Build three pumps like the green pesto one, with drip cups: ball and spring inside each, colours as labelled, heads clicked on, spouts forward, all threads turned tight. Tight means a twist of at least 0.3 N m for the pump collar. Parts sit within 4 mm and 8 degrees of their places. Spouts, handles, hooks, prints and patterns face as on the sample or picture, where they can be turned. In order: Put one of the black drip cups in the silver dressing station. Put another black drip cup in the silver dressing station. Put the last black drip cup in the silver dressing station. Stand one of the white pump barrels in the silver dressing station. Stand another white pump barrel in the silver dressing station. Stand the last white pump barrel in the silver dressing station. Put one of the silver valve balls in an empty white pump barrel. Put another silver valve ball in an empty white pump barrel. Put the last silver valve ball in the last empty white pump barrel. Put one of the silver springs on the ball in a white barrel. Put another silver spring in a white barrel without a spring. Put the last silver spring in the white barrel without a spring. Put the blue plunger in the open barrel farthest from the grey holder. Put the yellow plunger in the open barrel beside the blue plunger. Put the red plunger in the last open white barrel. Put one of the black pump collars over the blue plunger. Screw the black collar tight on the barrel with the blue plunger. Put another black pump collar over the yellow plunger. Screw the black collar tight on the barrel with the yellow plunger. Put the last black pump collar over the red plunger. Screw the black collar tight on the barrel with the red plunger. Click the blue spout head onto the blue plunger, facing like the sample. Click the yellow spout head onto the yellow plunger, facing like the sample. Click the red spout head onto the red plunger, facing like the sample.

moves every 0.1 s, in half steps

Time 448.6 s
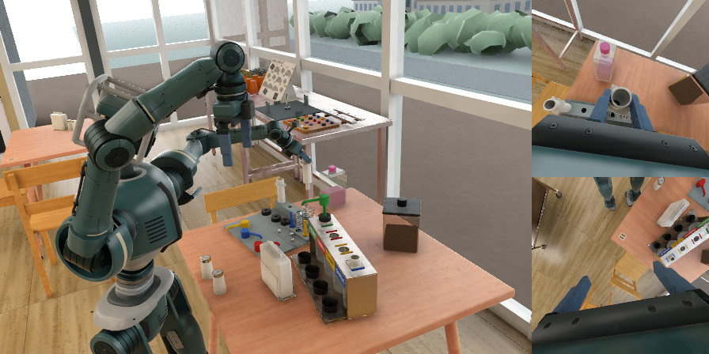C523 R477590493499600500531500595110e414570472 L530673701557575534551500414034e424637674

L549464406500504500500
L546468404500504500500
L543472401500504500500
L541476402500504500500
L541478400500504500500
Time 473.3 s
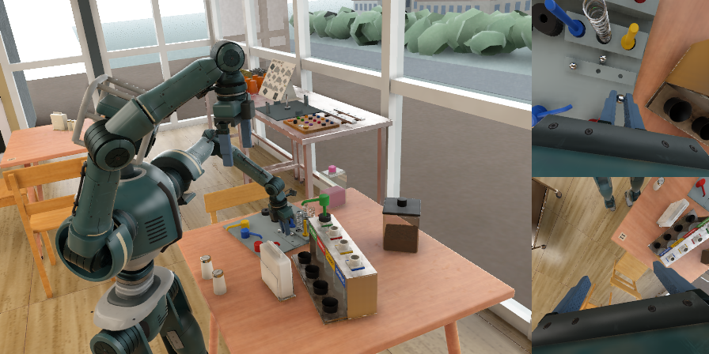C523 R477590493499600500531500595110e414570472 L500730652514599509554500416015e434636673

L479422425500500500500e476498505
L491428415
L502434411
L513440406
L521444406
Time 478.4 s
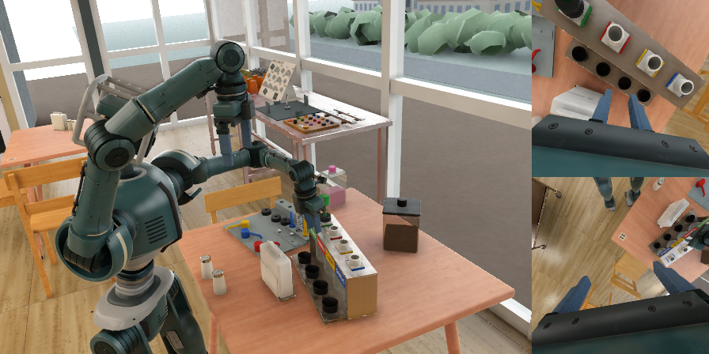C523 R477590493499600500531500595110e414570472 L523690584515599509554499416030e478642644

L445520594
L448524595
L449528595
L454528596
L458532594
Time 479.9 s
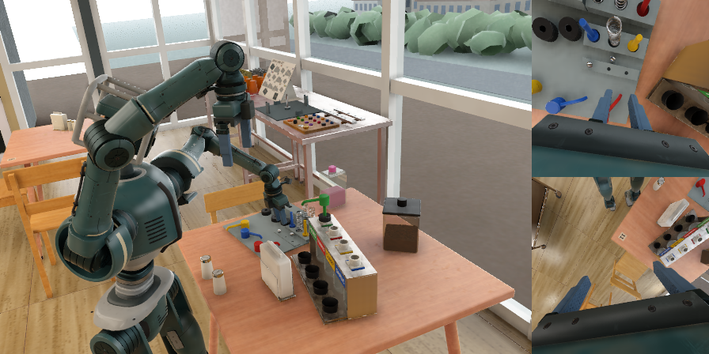C523 R477590493499600500531500595110e414570472 L498722659515599509554499416030e427633674

L532572570
L539566553
L538554536
L529534518
L517516507
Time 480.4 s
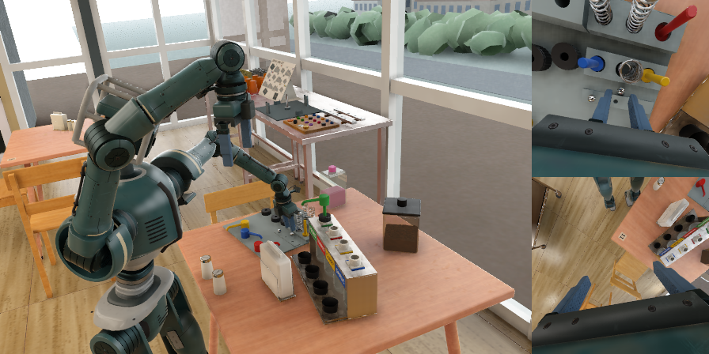C523 R477590493499600500531500595110e414570472 L507737672515599509554500416030e438638672

L507506502
hold
hold
hold
hold
L499508498
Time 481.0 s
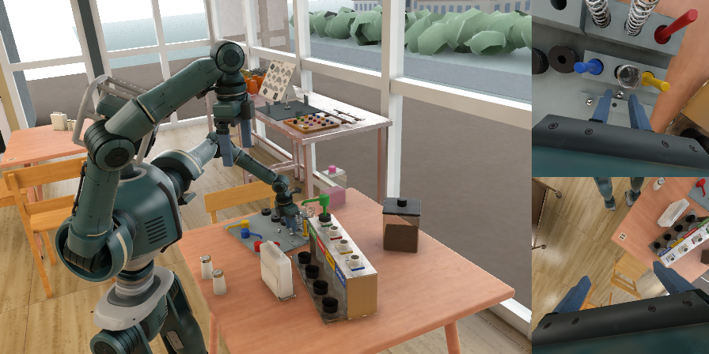C523 R477590493499600500531500595110e414570472 L507738672515598509554500416030e439639671

L499518498
L499526498
L500526500500500500493
L500522500
L500516500
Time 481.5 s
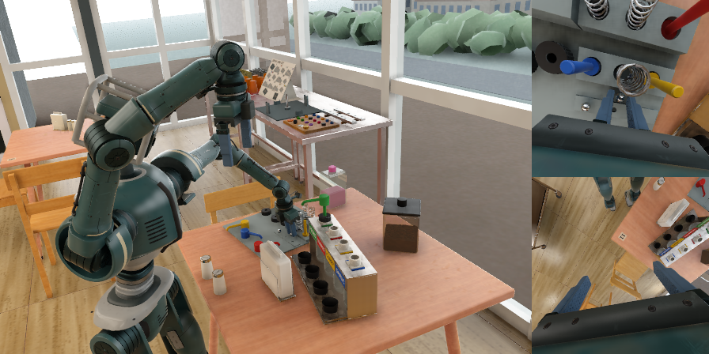C523 R477590493499600500531500595110e414570472 L507744672515598509554500416023e442641670

L500510500
L500506500
hold
hold
L500500500500500500491
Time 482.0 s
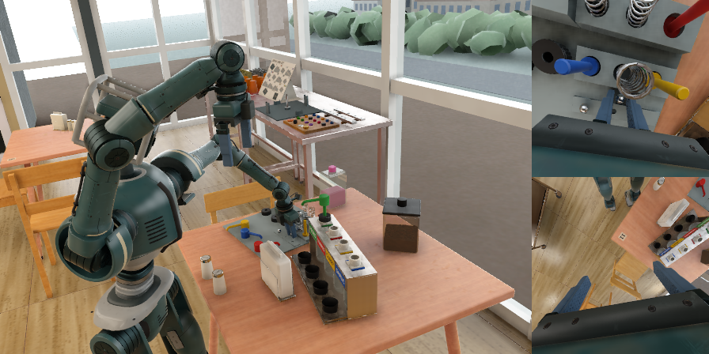C523 R477590493499600500531500595110e414570472 L507745672515598509554500416022e443641670

hold
hold
hold
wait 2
L500486500
L500472500
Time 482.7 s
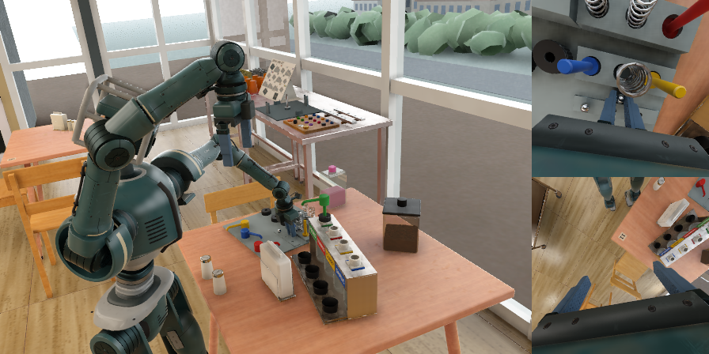C523 R477590493499600500531500595110e414570472 L507743672515598509554500416015e443641670

L495460497
L489452491
L481434479500504500500e452480515
L479416465500506500500e444484515
L480410450500508500500e449484509
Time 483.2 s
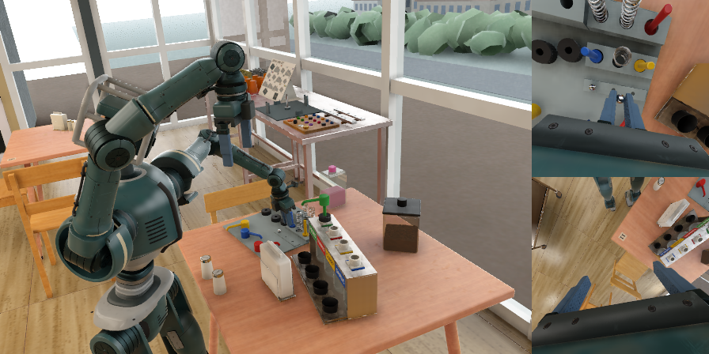C523 R477590493499600500531500595110e414570472 L503726666515598509551500414015e432636673

L486412440500508500500e464484505
L491420430501508502500e480496504
L497426421501508502500e498502499
L505432415500508500500
L506442410498510501500
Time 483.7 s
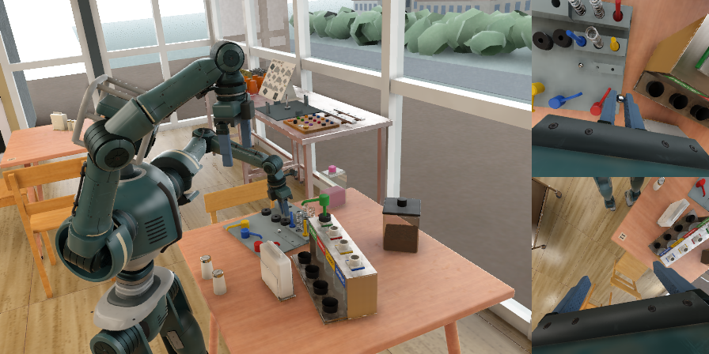C523 R477590493499600500531500595110e414570472 L502706646516598508544500410015e428635674

L513446406498510501500
L517452405500508500500
L523458403500508500500
L526462400500508500500
L530468399500508500500
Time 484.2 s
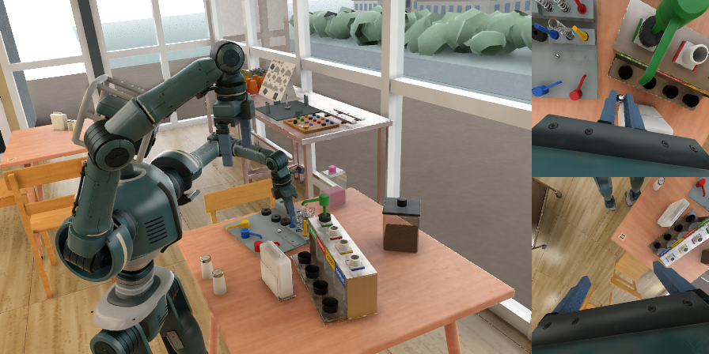C523 R477590493499600500531500595110e414570472 L508694620516598507537500407015e443638670

L532472400500510500500
L539476402498510501500e592508451
L544482403498508501500
L551486405500508500500
L557492407500508500500
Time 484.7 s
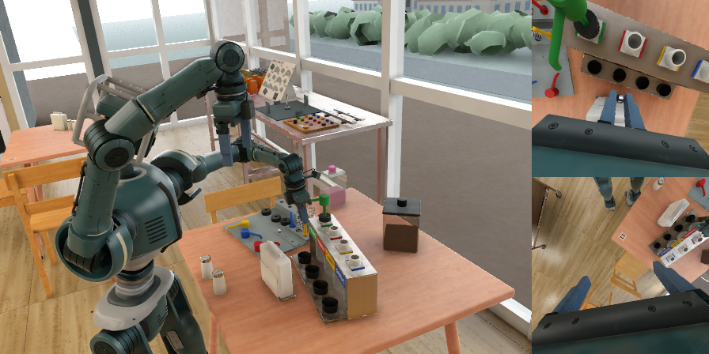C523 R477590493499600500531500595110e414570472 L519689594516599505529500404015e467641656

L566500413500508500500
L572508422500508500500
L584518439499510498500
L592526457498508499500
L582532481498506501500
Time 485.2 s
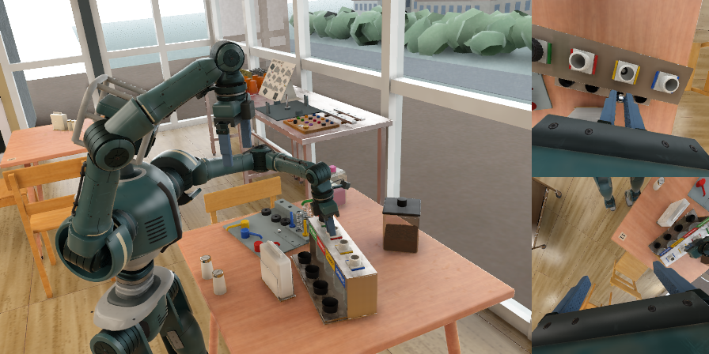C523 R477590493499600500531500595110e414570472 L540693577516599503523500403015e484644635

L567530500
L545522509
L524512509
L510504505
hold
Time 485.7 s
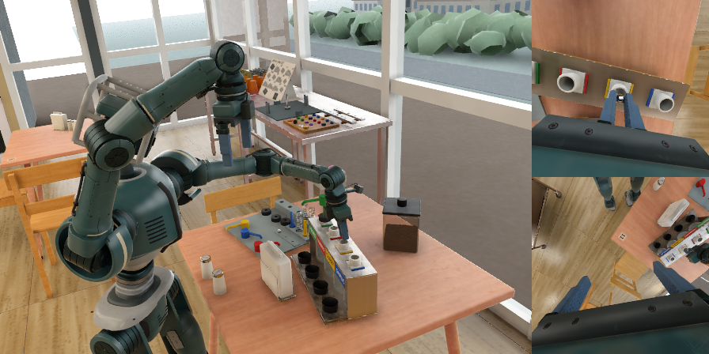C523 R477590493499600500531500595110e414570472 L549697579516599503522500402015e487646630

L501500502
hold
hold
hold
L498508501
L498516501502500499500e499496502
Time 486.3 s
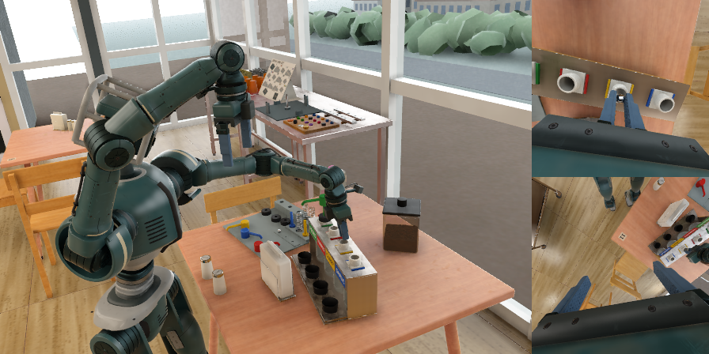C523 R477590493499600500531500595110e414570472 L548697579516599503522499402015e487646630

L498518501e500500500
L500512500e500500500
L500508500e497504503
L500504500500498500511
hold
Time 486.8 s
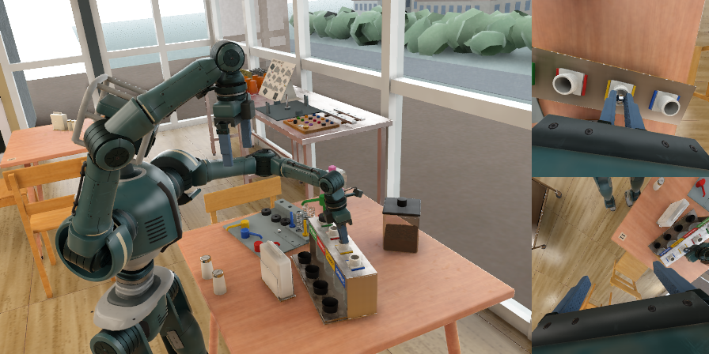C523 R477590493499600500531500595110e414569472 L548701579516599504522500403018e486646630

L500502500500500500500
hold
hold
hold
hold
hold
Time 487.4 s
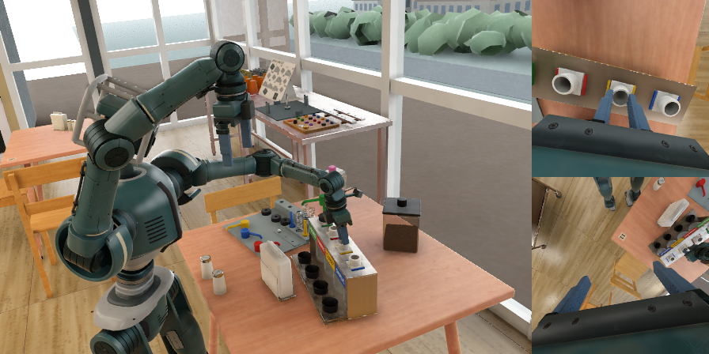C523 R477590493499600500531500595110e414570472 L548701579516599504522500403026e486646630

L498490501
L493482498
L472472492
L449466490500498500508
L424462504499496502500
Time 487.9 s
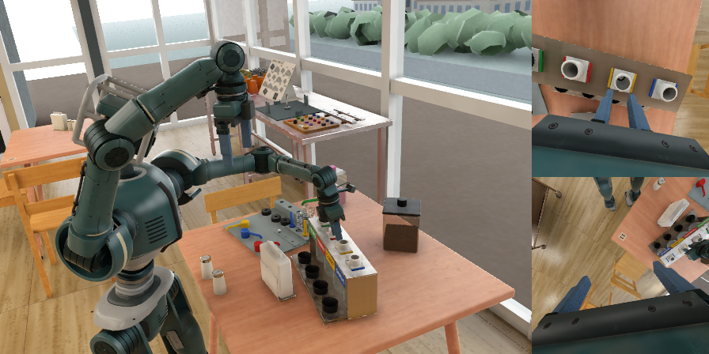C523 R477590493499600500531500595110e414570472 L541695578516599504523500403026e485645633

L409466524499492504500
L408476547499492504500
L413488564499492504500
L421500578499492504500
L428508587498492507500
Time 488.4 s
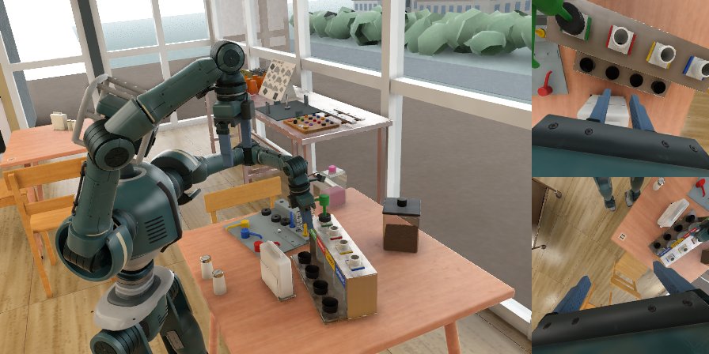C523 R477590493499600500531500595110e414570472 L518690593513599504530500405034e472643651

L434516591498492507500
L441520593499492504500
L445524594499492504500
L451526594500492506500
L456530597500492506500
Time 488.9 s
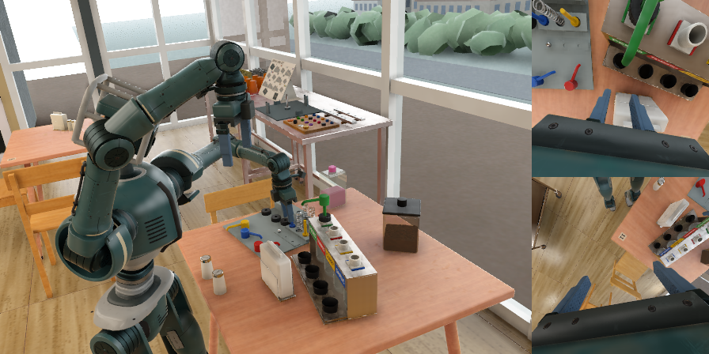C523 R477590493499600500531500595110e414570472 L503696617509600504537500407034e449639668

L459532598497492505500
L461536598497492505500e414480526
L465538597499492504500e422486519
L470542595499492502500
L475546596499490502500
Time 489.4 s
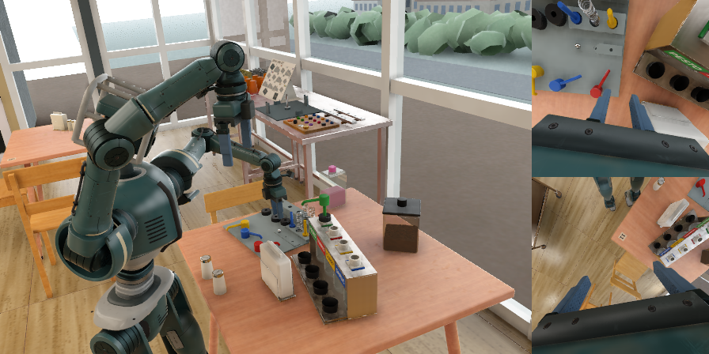C523 R477590493499600500531500595110e414569472 L494706643505600502544500410034e427634674

L477550597499490504500
L480554594497492505500
L486558592497492505500
L491564588499492504500
L500570582499492502500
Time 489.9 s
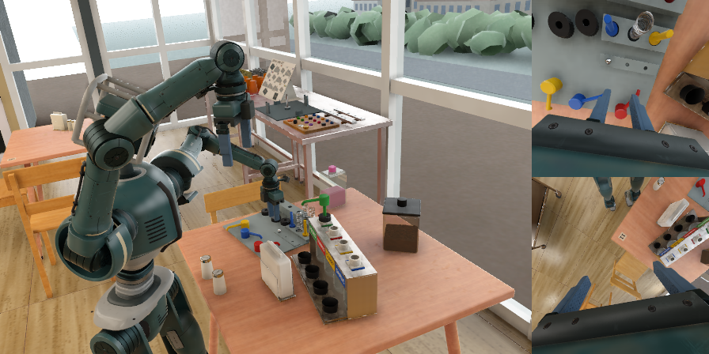C523 R477590493499600500531500595110e414569472 L490722668501600501551500414034e423632674

L508574573499494502500
L516570558499496502500
L518562538
L517542520502498499500
L509522510
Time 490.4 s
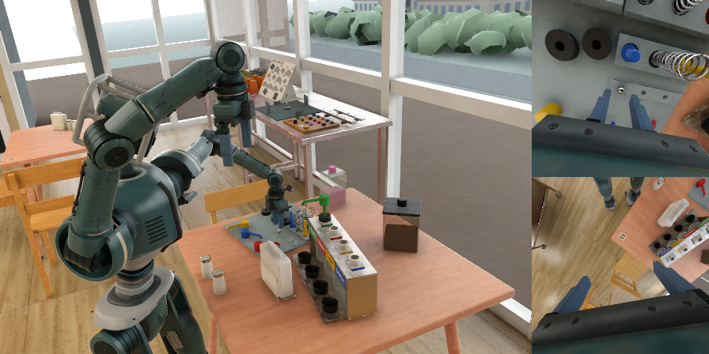C523 R477590493499600500531500595110e414569472 L494737679500600500554500416034e434637673

hold
hold
L501500498
hold
hold
hold
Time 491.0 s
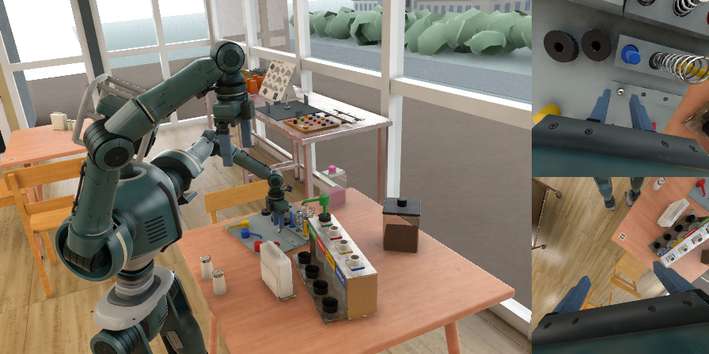C523 R477590493499600500531500595110e414569472 L494738679500600500554500416034e435637673

L502508499
L502518499
L500526500
L498526501500500500488
L499522498
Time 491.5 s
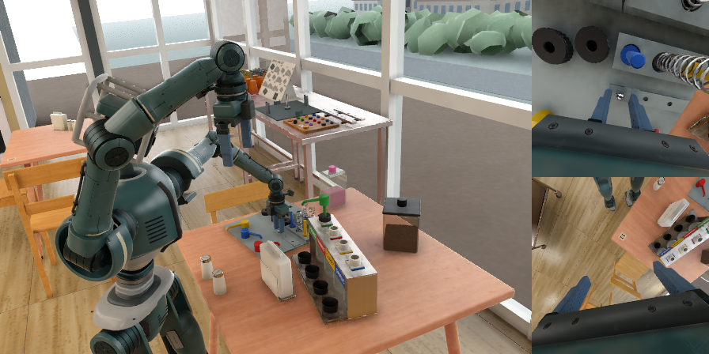C523 R477590493499600500531500595110e414569472 L494743679500600500554500416027e438639672

L499516498
L500510500
L500506500
hold
L500502500
L500502500498500501492
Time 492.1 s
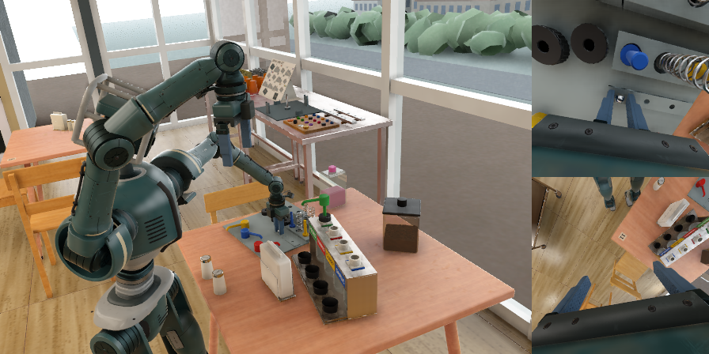C523 R477590493499600500531500595110e414569472 L494745679500600500554500416022e439639671

hold
hold
L501502498500500500497
hold
hold
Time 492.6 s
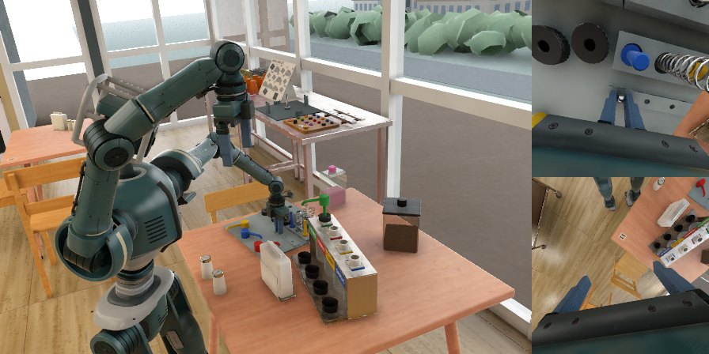C523 R477590493499600500531500595110e414569472 L494744679500600500554500416015e439639671

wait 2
L502490499
L499476498
L494464495
L488454489e460488512
L484436474
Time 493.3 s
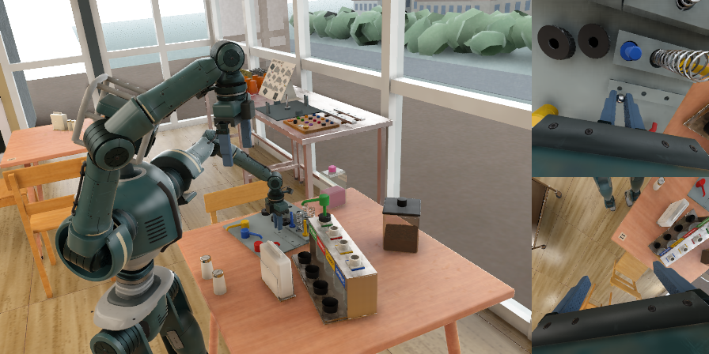C523 R477590493499600500531500595110e414570472 L493738678500600500554500416015e434637673

L483420457
L487414443
L494418433
L502426424500500500500
L509432420
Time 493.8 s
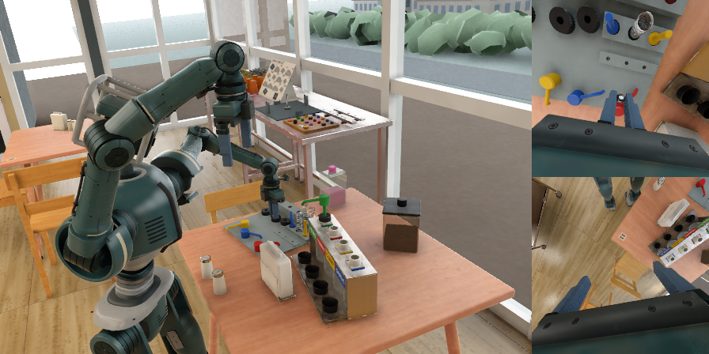C523 R477590493499600500531500595110e414570472 L491717662500600500554500416015e422633674

L516438416
L521442412
L528448408
L533454408
L537458409
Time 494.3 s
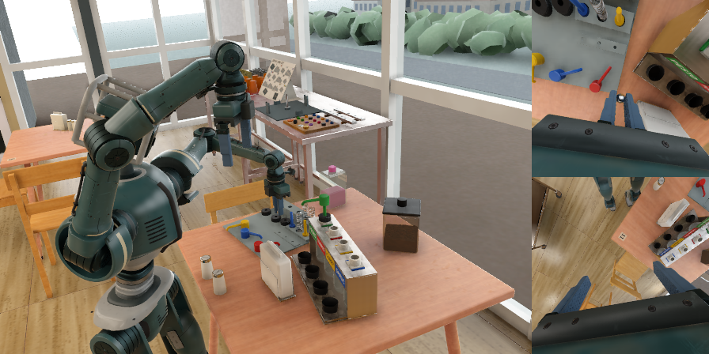C523 R477590493499600500531500595110e414570472 L497702639500600500554500416015e431635673

L542462410
L549466408
L554470410
L559476413
L567482417e594512446
